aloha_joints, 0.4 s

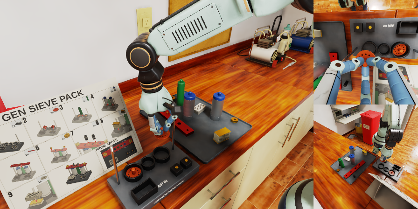R joints -29 25 91 -8 67 -23, 440 219 168, -8 -13 -99, 57 81 -15, 6, tips 0 -12 146, 8 5 146, -10 5 146. Torso joints 307. Base. Camera 98 545 570, 62 -56 -55, -68 -73 -2
[-0.504, 0.439, 1.585, -0.131, 1.172, -0.394, 0.04, 0.000, -0.012, 0.146, 0.008, 0.005, 0.146, -0.010, 0.005, 0.146, 0.307, 0.000, 0.000, 0.000]

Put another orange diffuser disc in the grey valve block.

[-0.495, 0.534, 1.660, -0.142, 0.995, -0.377, 0.00, 0.000, -0.001, 0.140, -0.007, -0.006, 0.136, 0.005, -0.004, 0.137, 0.307, 0.000, 0.000, 0.000]
